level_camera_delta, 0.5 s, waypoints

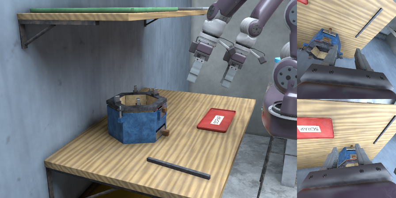R 295 279 1128, -36 93 2, -19 -5 -98, 52. L 150 230 1016, -36 93 2, -19 -5 -98, 52. Base. Camera 513, 0 29 96, 100 1 0

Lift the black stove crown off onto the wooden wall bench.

R500601500500500500500 L500600501500500500500 B500500500
